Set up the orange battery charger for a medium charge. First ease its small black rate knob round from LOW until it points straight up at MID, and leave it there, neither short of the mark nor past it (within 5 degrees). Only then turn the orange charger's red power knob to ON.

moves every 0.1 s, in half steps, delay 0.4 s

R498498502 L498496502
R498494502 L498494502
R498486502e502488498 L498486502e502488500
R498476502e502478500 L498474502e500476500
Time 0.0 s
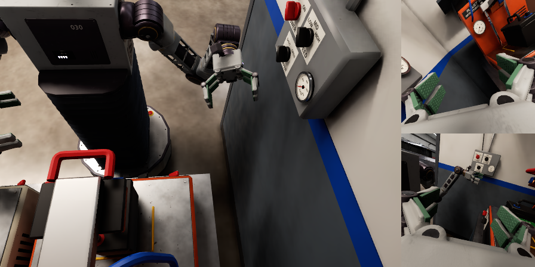C559 R397630334594507533533504406112e304695376 L530628351502508400406533501112e512709458

R496466504e500466502 L498464504e498466500
R496458504e500460500 L498458504e502460500
R498448502e502454494 L496448502e510454496
R498446502e502454492 L498446502e512452494
R498454502e502458496 L498452502e506456498
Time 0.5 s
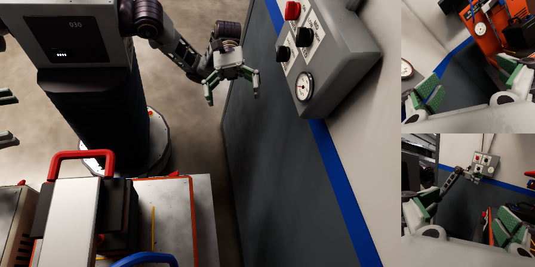C559 R397625334594508533533505406112e304690376 L530623351501508400405533501112e512704458

R498458502e500460500 L498458502e500460500
R498458502e500460500 L498458502e500460500
R498460502e502460500 L498458504e498460500
R498460502e502460500 L496458504e498460500
R496456504e500460500 L496456502e502458500
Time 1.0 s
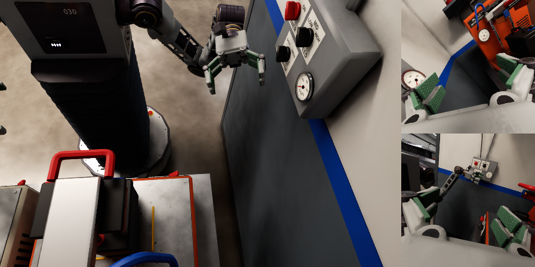C559 R397613334594508533533505406112e304680375 L530611351501508400405533501112e514694457

R496458504e500460500 L498458502e500460500
R498458502e502460500 L498458502e500460500
R498458502e502458498 L498456502e500458500
R498454502e502456498 L498452502e504456498
R498456502e500458500 L498454504e500458500
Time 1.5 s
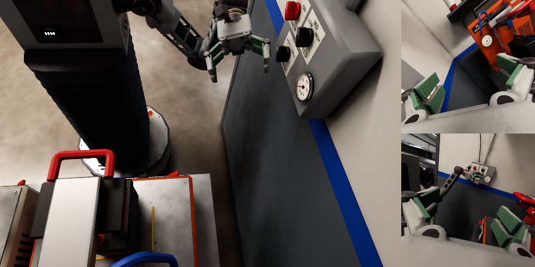C559 R397602334594508533533505406112e304669375 L530600351501508400406533501112e514683457

R498458502e500458500 L498456504e498458502
R496454504e502458500 L498454502e502456500
R496454504e502458498 L496454502e502456498
R498458502e500458500 L496458502e500460500
R498466502e500462504 L498464504e492464504
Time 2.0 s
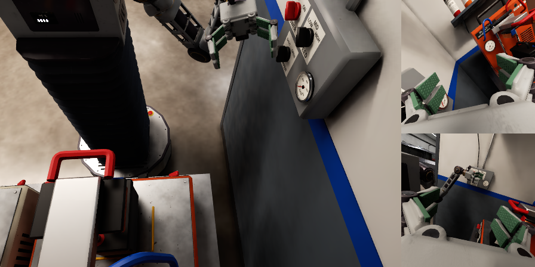C559 R397590334594508533533505406112e304655375 L530587352501508400406533501112e514669457

R498476502e500472506 L498474504e488472506
R496488504 Le494486504
hold
hold
hold
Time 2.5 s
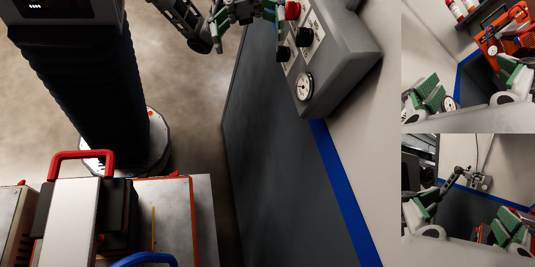C559 R397580334594508533533504406112e304646375 L530578352502508400406533501112e513660457

R498494502
L498494502500500500460
L494504492500500502460
L492518476498500504460
L489538454496498510460
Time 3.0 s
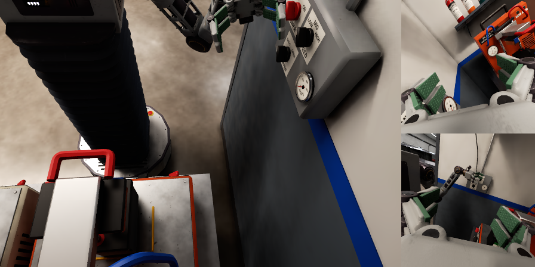C559 R397580334594508533533505406112e304645376 L530578351501508400405533501112e512659458

L485556436496498516460
L479566432496498518470
L475570436494498518500
L471576446494496520500
R498496504 L465578455494496522500
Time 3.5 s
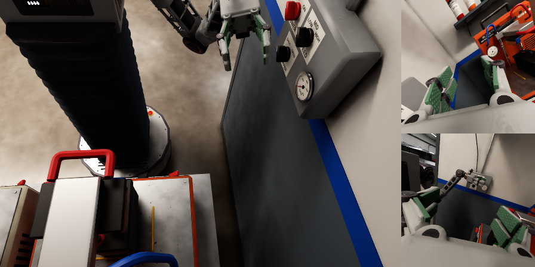C559 R397580334594508533533504406112e304645376 L528585343502506400404527500058e509661458

L459582465492498524500
L454584475490498526500
L450586489492498526500
L446584499492498526500
L444582511492498528500
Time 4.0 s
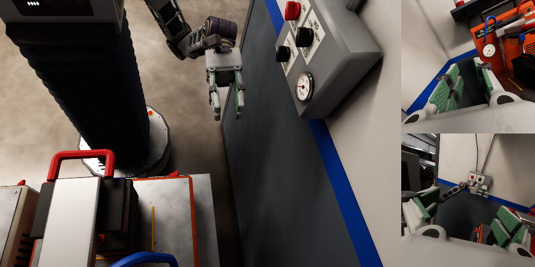C559 R397580334594508533533505406112e304645376 L521606327504501400400508496034e493669457

L442580519492498528500
L440578527492498528500
L440576529494500528500
L440576531496500528500e507466574
L438574531496502528500e545464573
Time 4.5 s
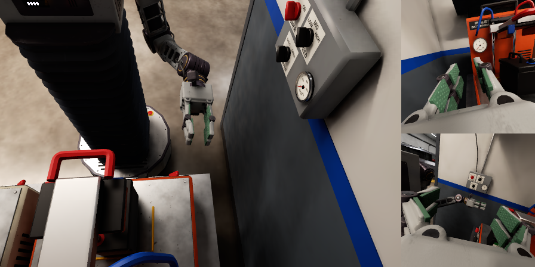C559 R397580334594508533533504406112e304645376 L504633326508493401402479494034e463671471

L438574527496502530500e573464559
L440578523500502530500e587470537
L438578519502504530500e578478517
L438580511502504532500e554492499
L440576501504506532500e528506482
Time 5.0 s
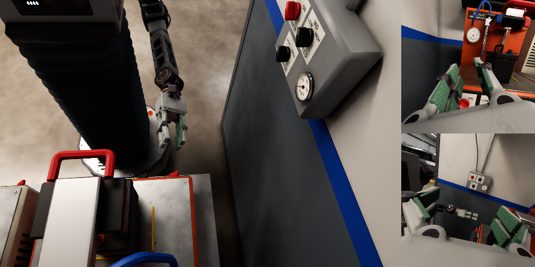C559 R396580334594507533533504406112e304645376 L487655334511491401412453494034e468661491

L444574493506506530500e512514474
L454560489506506526500e502516472
L468542488504504518500e496514476
L482522492502504510500e494510484
L494506500502502504500e496506494
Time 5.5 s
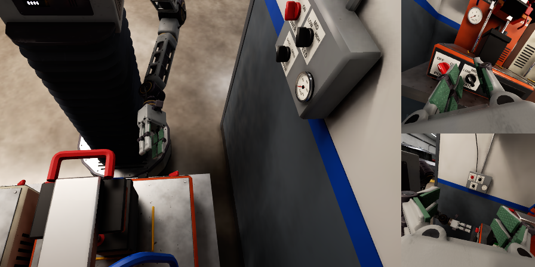C559 R397580334594508533533505406112e304645376 L470677336510497401429430495034e482659491

Le496502500
hold
L500496500
L500500484
L503502464
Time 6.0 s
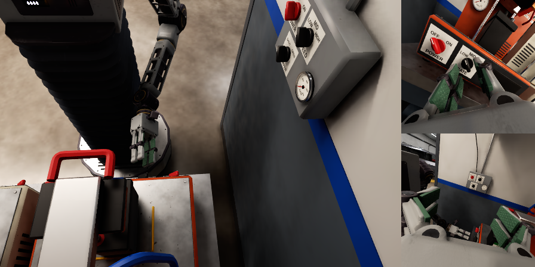C559 R397580334594507533533505406112e304645376 L466683334508500400436423495034e482661488

L503502452
L501502452
L501502462
L502500474500498500500
L502498488
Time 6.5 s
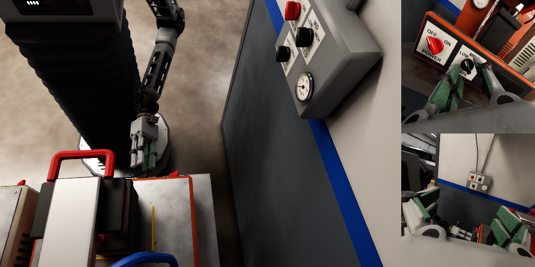C559 R397580334594507533533504406112e304645376 L466684329507500400436423495034e480663484

L500498498
hold
L500498502500500500466
hold
hold
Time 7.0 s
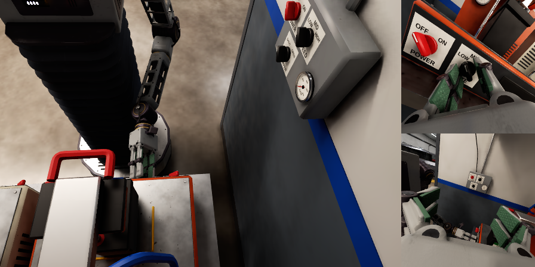C559 R397580334594507533533504406112e304645376 L466685320508500400436423495034e476668476

hold
hold
hold
hold
hold
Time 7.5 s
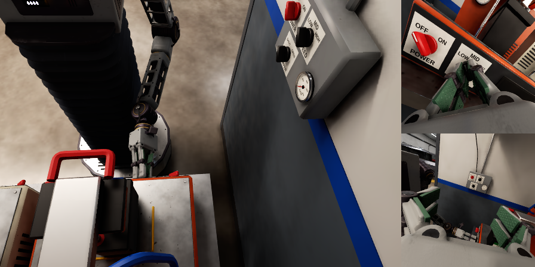C559 R397580334594507533533505406112e304645376 L466685320508500400436423495011e475668476

L502496504
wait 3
L502494504500500486500
L502494504502500470500
L502494504503500454500e470502502
L502494504505500442500
L500494506505498438500
L500494506505498436500
L500494506503498442500
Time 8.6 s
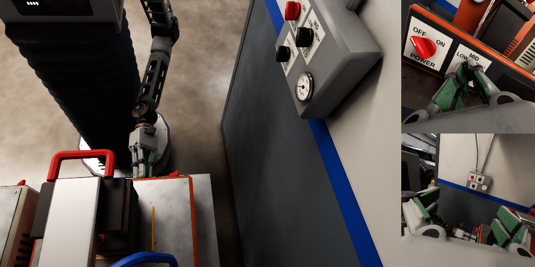C559 R397580334594507533533505406112e304645376 L466685320508500400425434494011e472668477

L500494506503498450500
L500494506501500462500
L498494504500500476500
L498494504500500488500
hold
